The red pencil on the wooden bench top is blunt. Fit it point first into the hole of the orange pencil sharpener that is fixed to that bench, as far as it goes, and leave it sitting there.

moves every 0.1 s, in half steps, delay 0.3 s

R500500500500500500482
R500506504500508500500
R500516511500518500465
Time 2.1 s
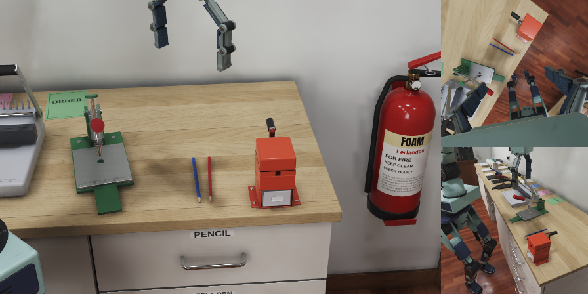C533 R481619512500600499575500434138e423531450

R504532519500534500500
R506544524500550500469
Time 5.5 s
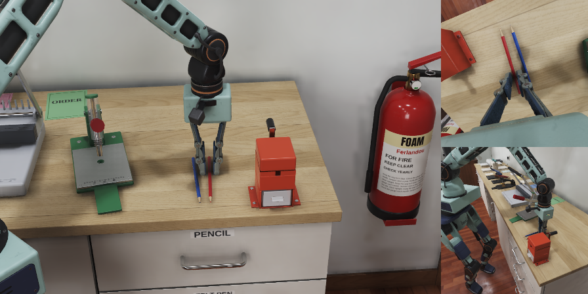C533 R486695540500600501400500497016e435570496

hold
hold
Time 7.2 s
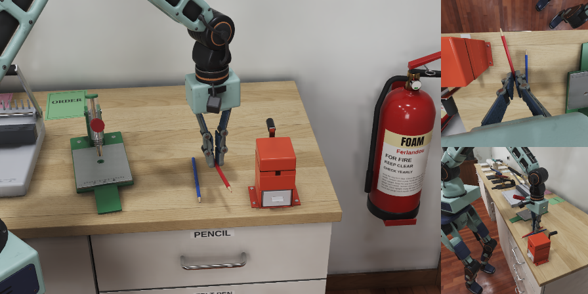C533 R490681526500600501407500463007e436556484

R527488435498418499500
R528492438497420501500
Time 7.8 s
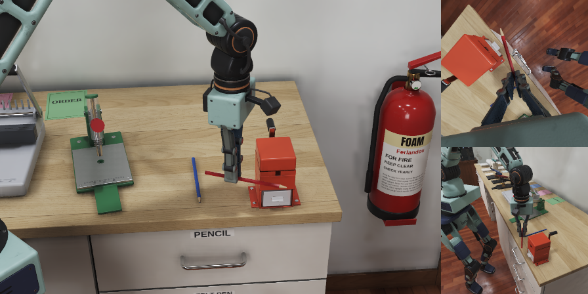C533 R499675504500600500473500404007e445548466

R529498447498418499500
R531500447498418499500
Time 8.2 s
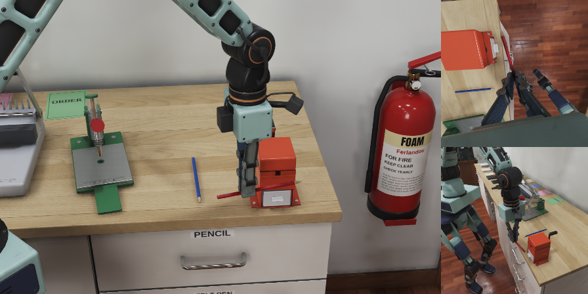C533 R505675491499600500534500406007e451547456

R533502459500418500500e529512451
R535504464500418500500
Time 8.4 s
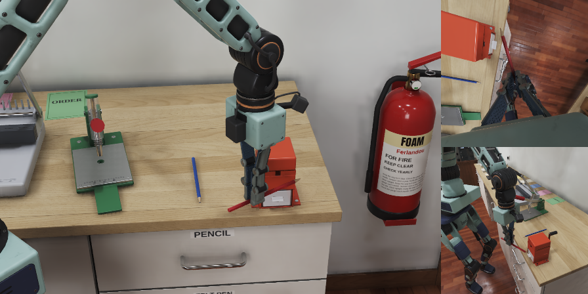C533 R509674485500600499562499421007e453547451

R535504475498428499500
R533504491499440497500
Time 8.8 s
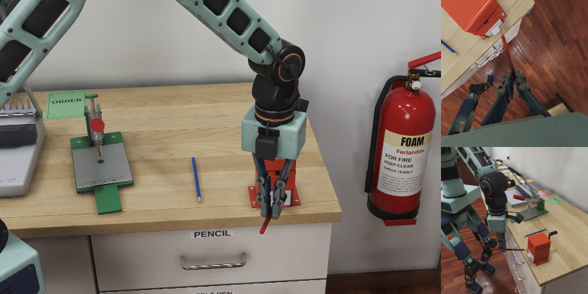C533 R516675476500600499596500472007e460549440

R510502512500490500500
hold
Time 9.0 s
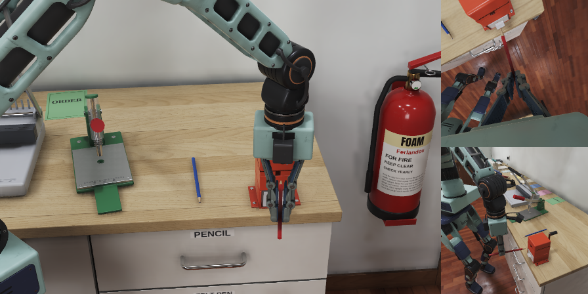C533 R520675475500600499600500496007e462551438

hold
hold
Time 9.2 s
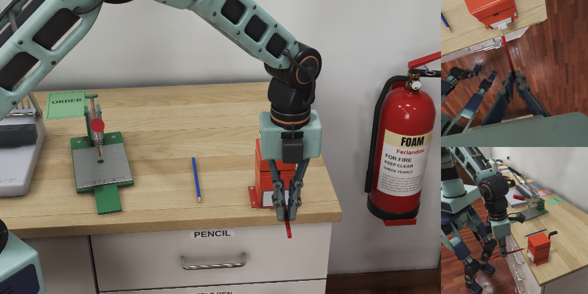C533 R522676476500600499600500505007e464553438

R499500502
R500500506
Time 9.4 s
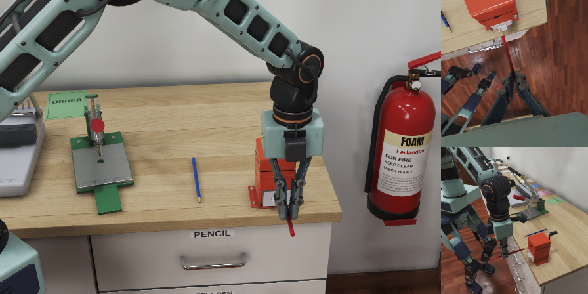C533 R522676477500600499600500506007e464553438

R500500511
R500500511
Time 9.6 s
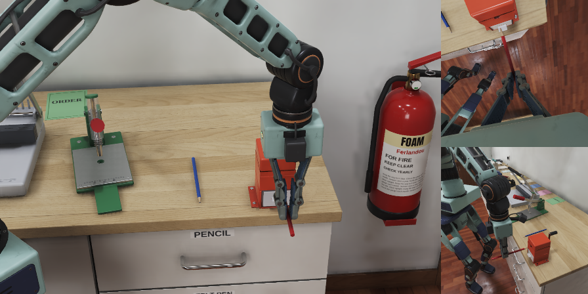C533 R522676477500600499600500506007e464553438

R498500510500498500500
R498500510
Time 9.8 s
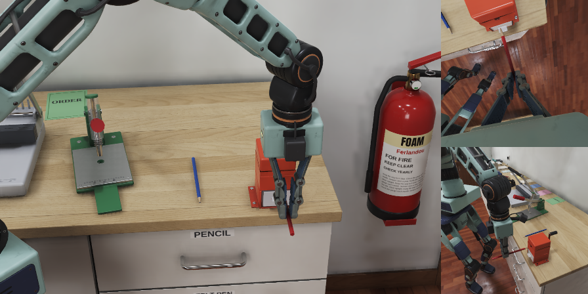C533 R522676478500600499600500506007e464553439

R499502513
R499502513
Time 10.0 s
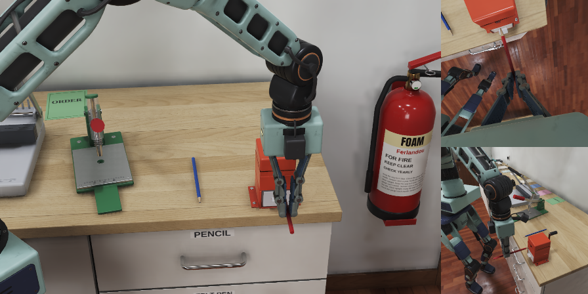C533 R522676479500600499600500506007e464553439

R500500511
R498498510
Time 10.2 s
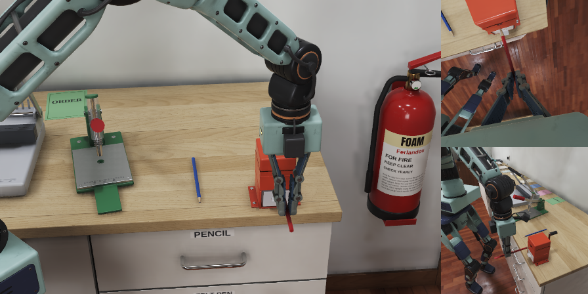C533 R522676480500600499600500507007e464554440

R498500512
R499500513
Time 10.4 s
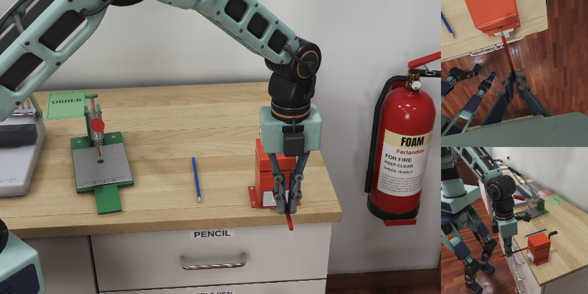C533 R522676482500600499600500507007e465554441

R500500511
R500500511
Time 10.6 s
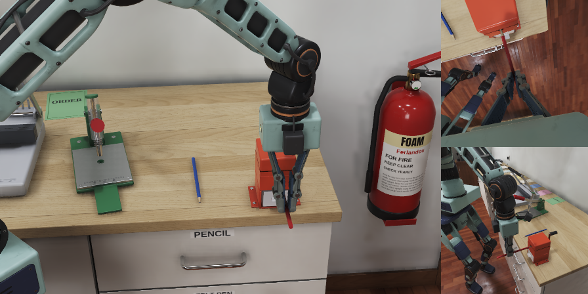C533 R522676483500600499600500507007e465554441

R499500513
R499500513
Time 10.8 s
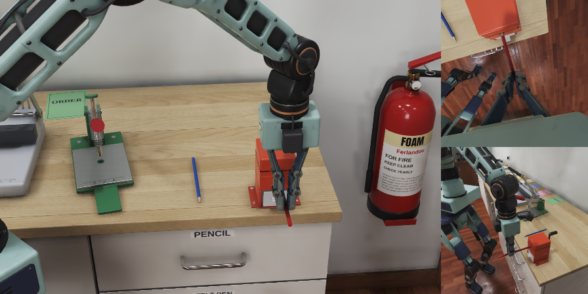C533 R522676484500600499600500507007e465555442

R498500510
R498500510
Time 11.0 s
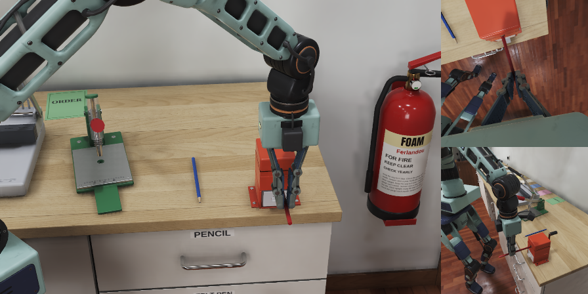C533 R522676486500600499600500507007e465555443

R499500513
R499500513
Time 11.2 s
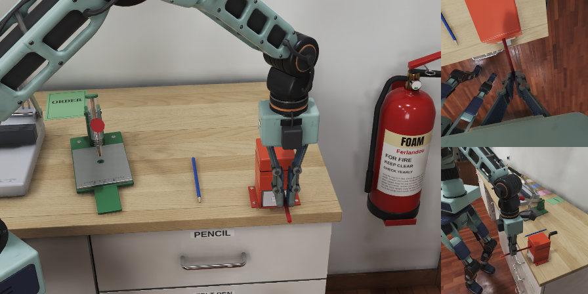C533 R522676487500600499600500507007e465555443

R500500511
R500500511
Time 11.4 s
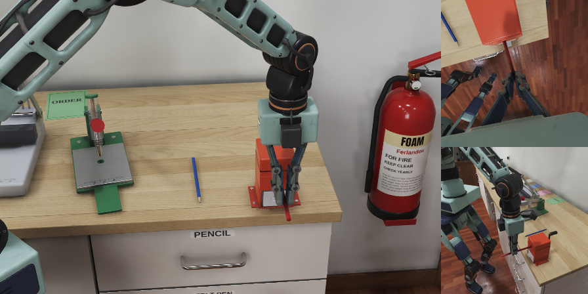C533 R522676488500600499600500507007e465555444

R498500510
R498500512
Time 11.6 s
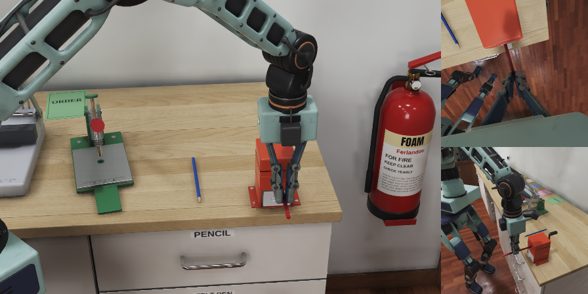C533 R522676489500600499600500507007e465556445

R498500512
R500500511
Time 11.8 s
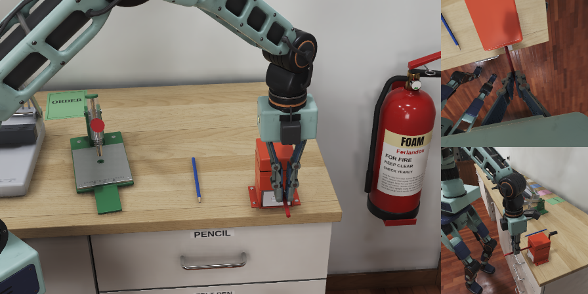C533 R522676491500600499600500507007e465556445

R500500511
R500500511
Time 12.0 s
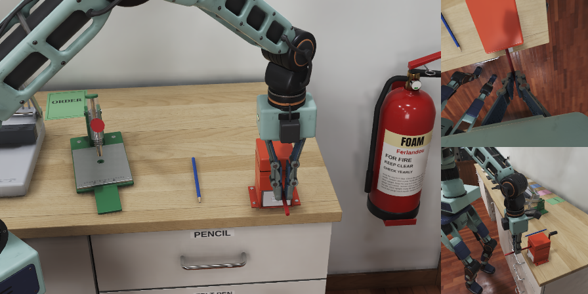C533 R521676492500600499600500507007e465556446

R499500513
R499500513
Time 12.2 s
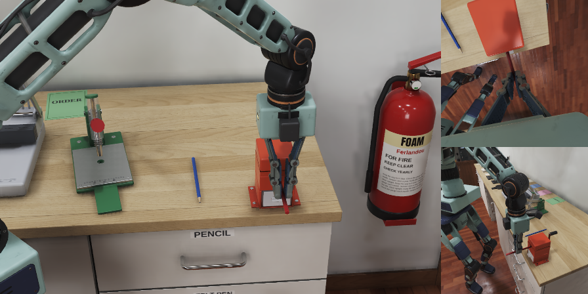C533 R522676493500600499600500507007e465557447

R498500512
R500500500
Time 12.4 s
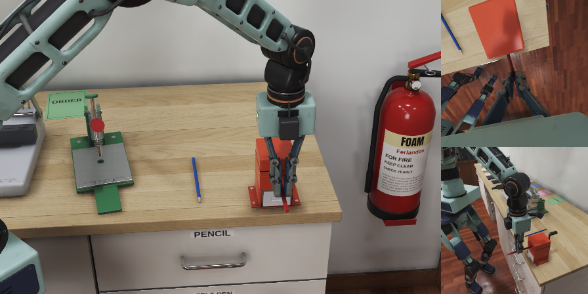C533 R521676494500600499600500507007e465557448

hold
hold
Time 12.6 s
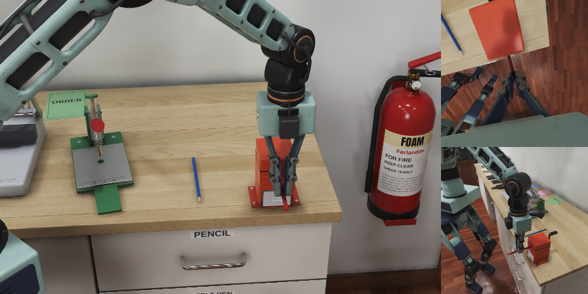C533 R522676494500600499600500507007e465557448

hold
hold
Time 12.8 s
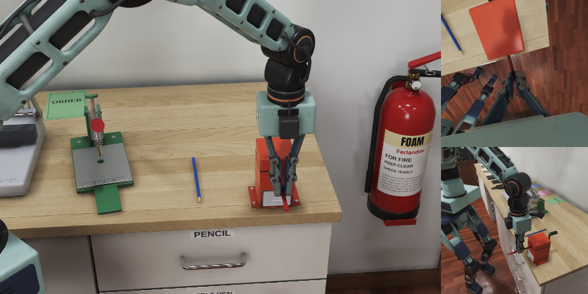C533 R522676494500600499600500507007e465557448

hold
R500500500500500500519
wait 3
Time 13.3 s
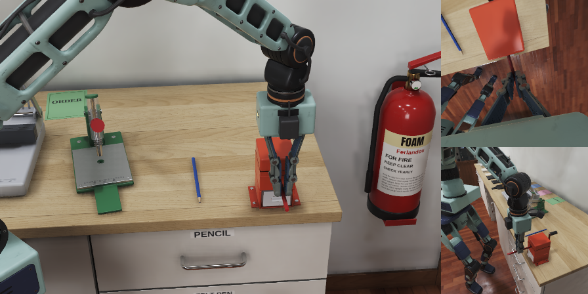C533 R522676494500600499600500507007e465557448

hold
hold
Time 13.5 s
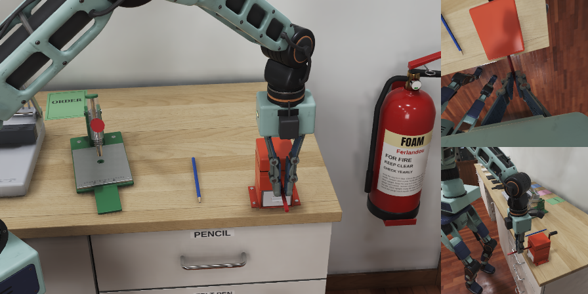C533 R521676494500600499600500507013e465557448

R500498500500500500516
R500486500
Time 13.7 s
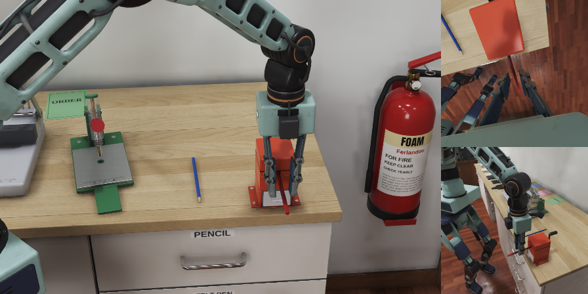C533 R522676494500600499600500507026e465557448

R500468500500500500529
R500442496
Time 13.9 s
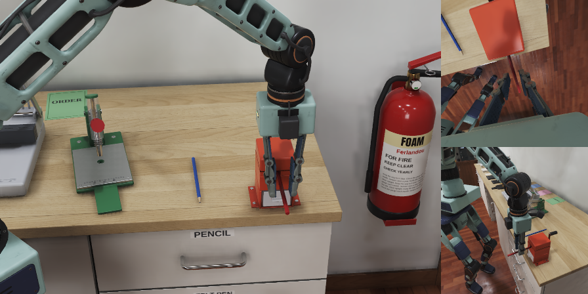C533 R522676494500600499600500507026e465557448

R499422491500500500522
R502416484
